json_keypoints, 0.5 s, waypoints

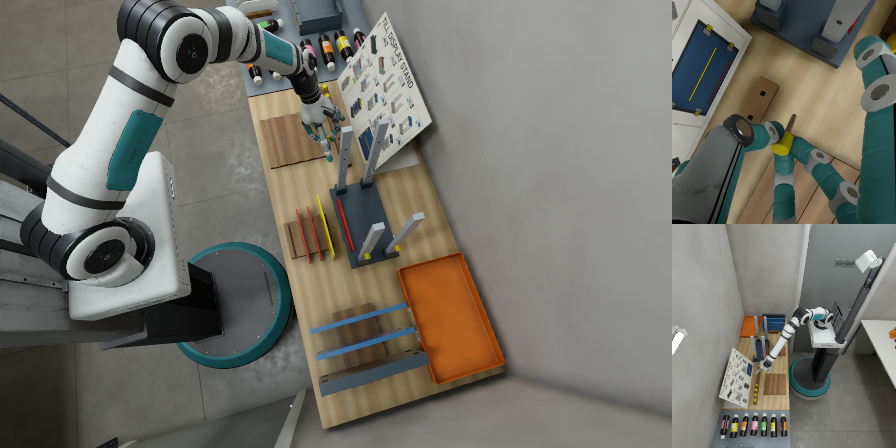R 581 302 130, 22 -35 -91, -85 39 -36, 9, tips 0 -13 146, 89 -29 145, 7 10 147, -7 10 146, -90 -29 145. Base. Camera 423 -254 1026, 11 29 -95, 96 -27 3
{"arm": {"points": [554.4, 344.3, 239.2, 593.5, 296.5, 135.4, 568.8, 307.7, 124.9], "thumb": [0.0, -13.4, 146.4], "index": [89.2, -29.0, 145.2], "middle": [6.6, 10.1, 147.1], "ring": [-6.9, 10.0, 146.1], "little": [-90.0, -29.2, 144.6]}, "base": [0.0, 0.0, 0.000]}

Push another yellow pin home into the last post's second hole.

{"arm": {"points": [515.5, 318.9, 218.8, 579.0, 233.1, 161.7, 556.2, 235.8, 140.7], "thumb": [0.0, 14.0, 125.9], "index": [89.8, -29.6, 144.6], "middle": [-8.1, -12.9, 128.2], "ring": [6.9, -10.0, 129.2], "little": [-88.8, -28.6, 144.7]}, "base": [0.0, -0.2, 0.000]}
